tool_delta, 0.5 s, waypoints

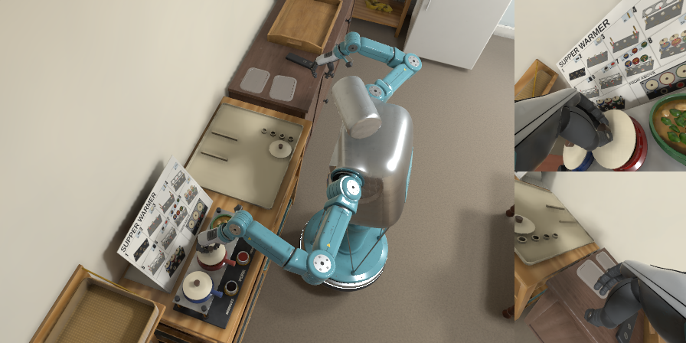R 341 1401 1514, 0 100 0, -98 0 17, 37, tips 15 21 124, 24 73 125, 7 73 125. L -125 1415 640, 0 100 0, 100 0 10, 12, tips 15 -32 124, 21 -58 125, 4 -60 125. Base. Camera 1579, 2 82 57, 100 -3 0

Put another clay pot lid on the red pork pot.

R500500500500500500501t500500500i500500500m500500500 L499500506500500500488t502484495i499510496m501505498
